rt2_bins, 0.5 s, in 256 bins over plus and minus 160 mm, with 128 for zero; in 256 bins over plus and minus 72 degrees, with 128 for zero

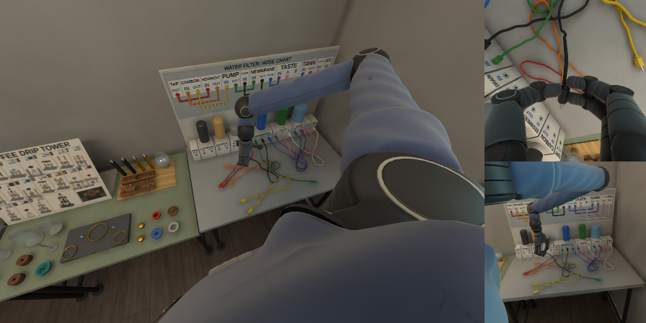R 607 -411 156, 13 -11 -98, -63 76 -17, 8, tips 0 -17 158, 15 11 160, -15 14 160. Base. Head -34 52. Camera 117 -52 904, 51 -35 -79, -57 -82 0

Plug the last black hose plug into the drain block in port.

0 163 62 93 121 126 67 255 128 128 128 128 128 128 128 128 128 128 128 128 128 128
